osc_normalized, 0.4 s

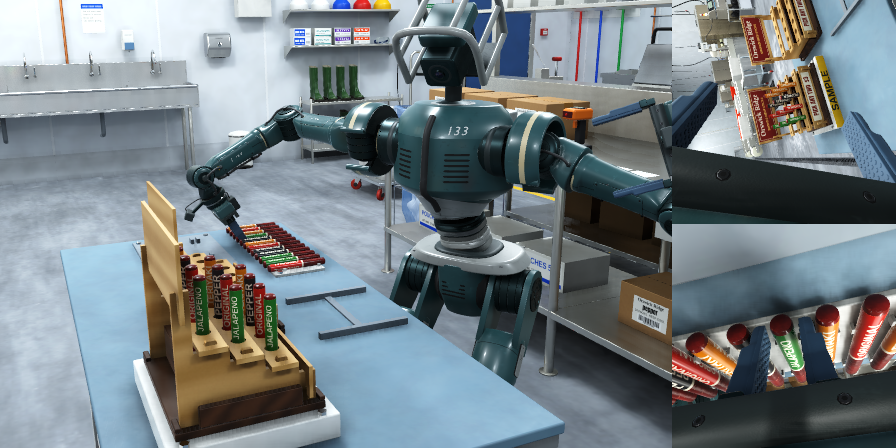R 136 -591 15, -43 25 -87, -50 -87 0, 27. L 345 445 366, 28 -90 -34, 14 39 -91, 110. Base. Camera 1508 763 567, -77 -58 -26, -59 80 -2

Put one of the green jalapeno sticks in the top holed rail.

[0.000, 0.000, 0.000, 0.000, 0.000, 0.000, 0.75, 0.000, 0.000, 0.000, 0.000, 0.000, 0.000, -1.00, 0.000, 0.000, 0.000]
